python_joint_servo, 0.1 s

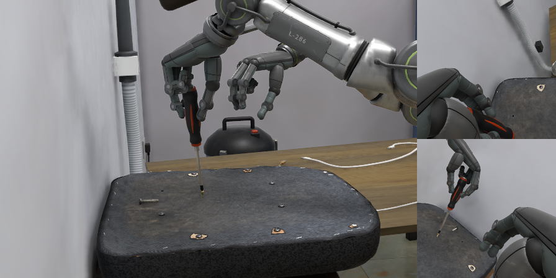R joints 48 12 81 48 -67 -18, 829 -82 374, 27 41 -87, 70 54 47, 44, tips 18 24 148, 28 86 149, 8 86 149, -12 48 79, -26 47 71. L joints 70 17 50 32 -78 -22, 914 173 419, 10 0 -99, -84 54 -9, 20, tips 18 -37 147, 28 -74 148, 7 -76 149, -11 -47 72, -25 -47 65. Torso joints 480. Camera 677 1450 672, 16 -96 -23, -99 -15 -4
right.servo_j([0.833, 0.209, 1.412, 0.836, -1.177, -0.315])
right.gripper.move(0.044)
right.move_thumb(0.018, 0.024, 0.148)
right.move_index(0.028, 0.086, 0.149)
right.move_middle(0.008, 0.086, 0.149)
right.move_ring(-0.012, 0.048, 0.079)
right.move_little(-0.026, 0.047, 0.071)
left.servo_j([1.221, 0.290, 0.881, 0.566, -1.366, -0.378])
left.gripper.move(0.020)
left.move_thumb(0.018, -0.037, 0.147)
left.move_index(0.028, -0.074, 0.148)
left.move_middle(0.007, -0.076, 0.149)
left.move_ring(-0.011, -0.047, 0.072)
left.move_little(-0.025, -0.047, 0.065)
torso.move(0.480)

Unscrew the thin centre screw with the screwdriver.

right.servo_j([0.834, 0.209, 1.409, 0.837, -1.176, -0.316])
right.move_middle(0.008, 0.087, 0.148)
right.move_ring(-0.012, 0.048, 0.078)
right.move_little(-0.025, 0.047, 0.071)
left.servo_j([1.164, 0.240, 1.030, 0.303, -1.414, -0.009])
left.gripper.move(0.005)
left.move_thumb(0.020, -0.055, 0.142)
left.move_index(0.027, -0.067, 0.146)
left.move_middle(0.007, -0.066, 0.145)
left.move_ring(-0.011, -0.048, 0.070)
left.move_little(-0.025, -0.048, 0.062)
